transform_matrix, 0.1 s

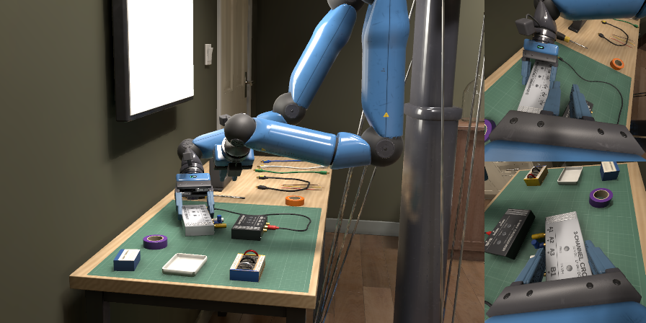R 497 -4 33, -15 77 -62, 98 19 0, 75. L 408 38 151, 15 -76 -63, -98 -20 0, 21. Base. Camera 348 1521 481, 2 -98 -19, -100 -2 1
right matrix: -0.120 0.982 -0.146 0.497 0.613 0.189 0.767 -0.004 0.781 0.002 -0.625 0.033; gripper: 0.075
left matrix: 0.122 -0.981 0.154 0.408 -0.622 -0.196 -0.758 0.038 0.773 -0.004 -0.634 0.151; gripper: 0.021
base: 0.000 0.000 0.000

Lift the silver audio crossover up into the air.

right matrix: -0.120 0.982 -0.147 0.497 0.614 0.189 0.766 -0.004 0.780 0.002 -0.625 0.040; gripper: 0.065
left matrix: 0.121 -0.981 0.155 0.408 -0.622 -0.196 -0.758 0.038 0.773 -0.004 -0.634 0.151
